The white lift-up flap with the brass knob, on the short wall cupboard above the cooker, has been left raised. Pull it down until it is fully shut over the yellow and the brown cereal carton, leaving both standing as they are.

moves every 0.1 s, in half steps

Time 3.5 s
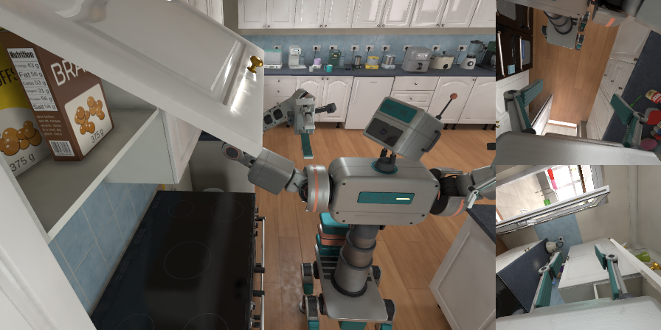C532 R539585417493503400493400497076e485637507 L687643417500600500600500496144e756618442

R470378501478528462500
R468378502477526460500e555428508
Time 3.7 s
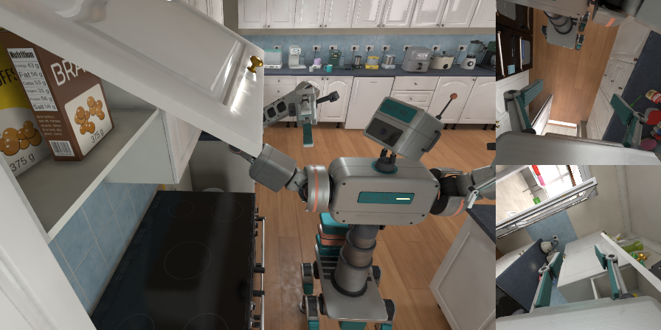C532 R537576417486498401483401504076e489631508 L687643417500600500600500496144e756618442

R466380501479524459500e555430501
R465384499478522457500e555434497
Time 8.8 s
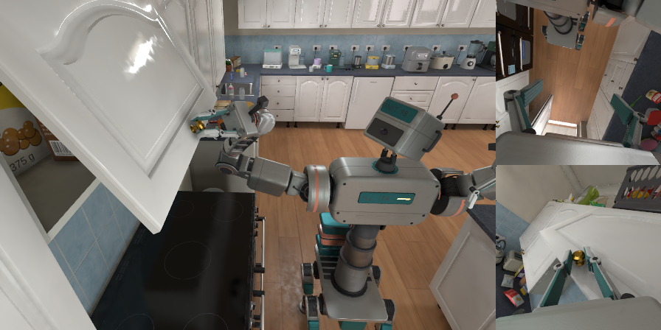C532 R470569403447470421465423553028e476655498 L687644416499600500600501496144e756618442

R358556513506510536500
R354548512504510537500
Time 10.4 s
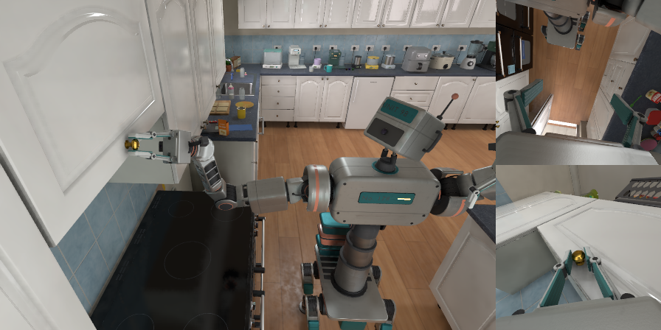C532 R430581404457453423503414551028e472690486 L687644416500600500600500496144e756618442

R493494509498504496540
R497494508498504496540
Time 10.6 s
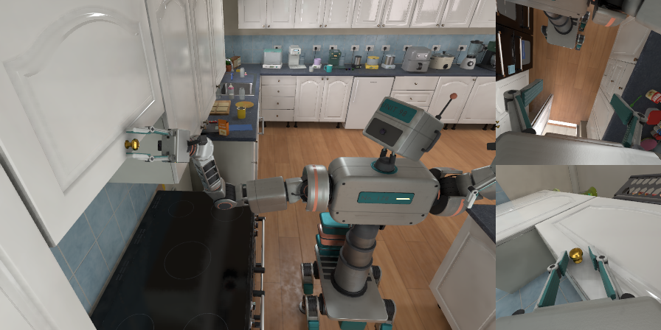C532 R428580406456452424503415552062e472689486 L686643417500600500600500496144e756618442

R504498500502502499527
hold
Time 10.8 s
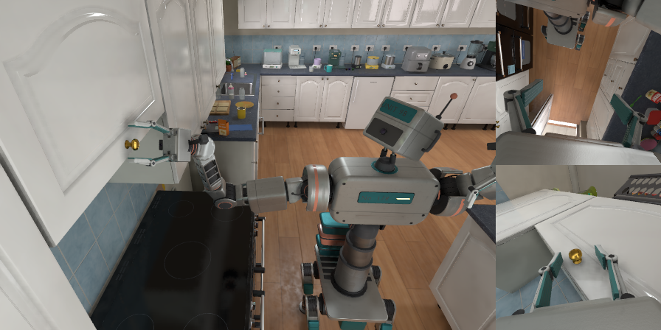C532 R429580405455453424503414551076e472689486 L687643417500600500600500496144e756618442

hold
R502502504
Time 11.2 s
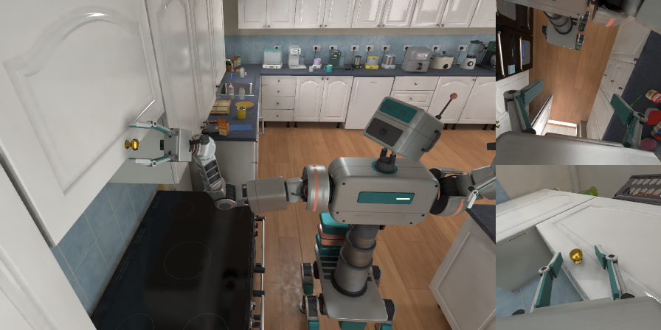C532 R430581406455453424503414551076e472689486 L687643417500600500600500496144e756618442

R577526540
R598532555
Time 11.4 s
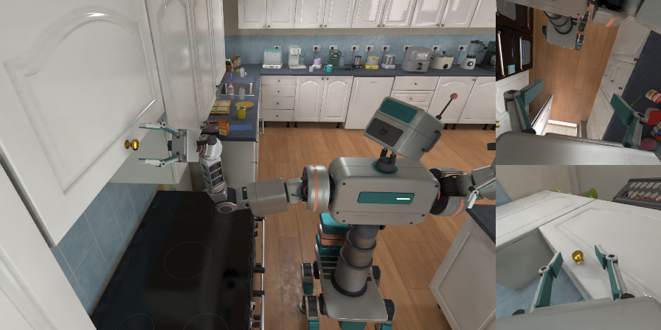C532 R436583409455453424502414551076e472693485 L687643417500600500600500496144e756618442

R614534557
R618532551
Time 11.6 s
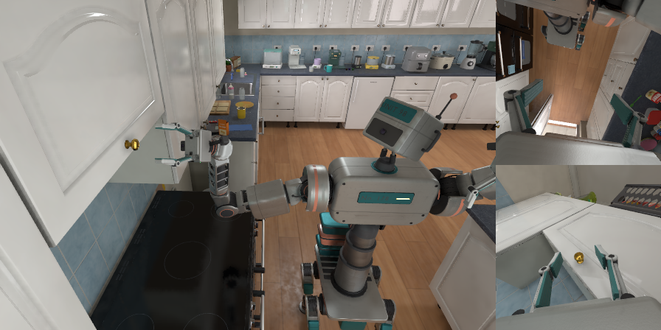C532 R445586414455453424502414552076e473698483 L687643417500600500600500496144e756618442

R607526539
R587520527
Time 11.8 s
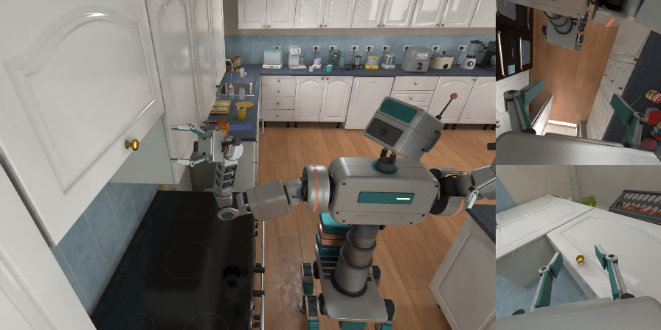C532 R452588416455453424502414552076e474701482 L687643417500600500600500496144e756618442

R556512516
R531506507
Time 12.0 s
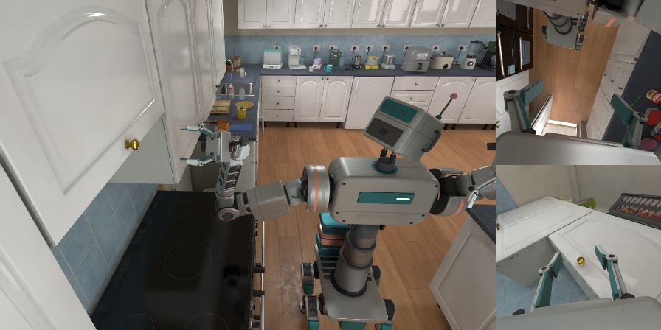C532 R458589418454453424502414552076e474701482 L687643417500600500600500496144e756618442

hold
hold
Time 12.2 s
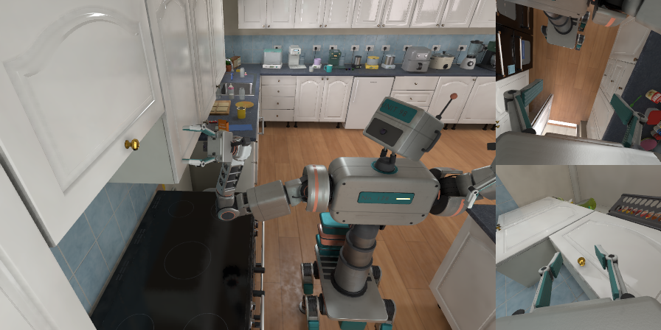C532 R459589418454453424502414552076e474701483 L687643417500600500600500496144e756618442

hold
hold
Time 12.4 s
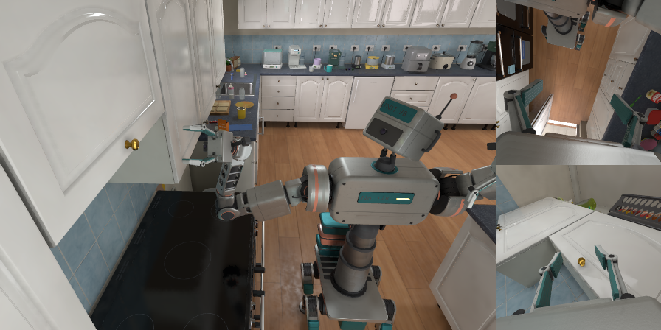C532 R459589418455453424502414551076e474701483 L687643417500600500600500496144e756618442

hold
R500500500
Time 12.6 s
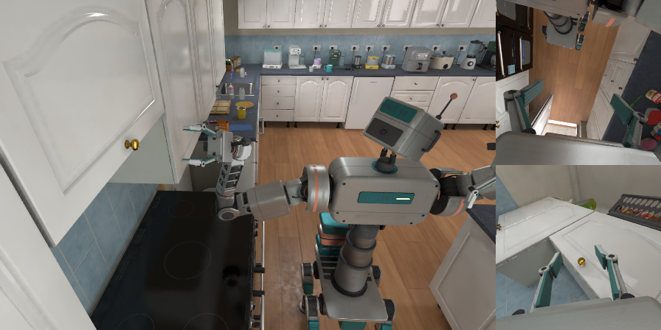C532 R459589418455453424502414551076e474701483 L687643417500600500600500496144e756618442

hold
hold
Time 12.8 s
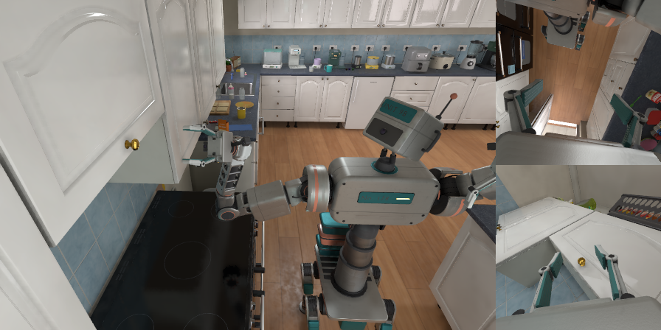C532 R459589418455453424502414551076e474701483 L687643417500600500600500496144e756618442

hold
hold
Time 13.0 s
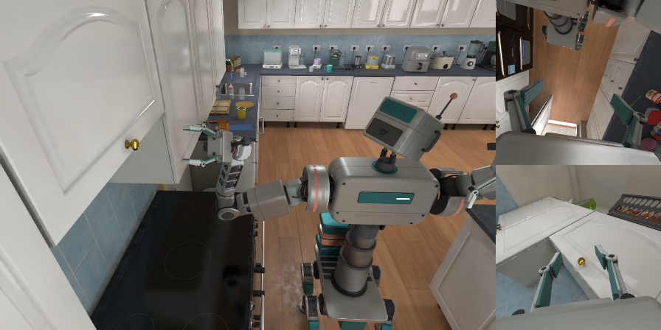C532 R459589418455453424502414551076e474701483 L687643417500600500600500496144e756618442

done
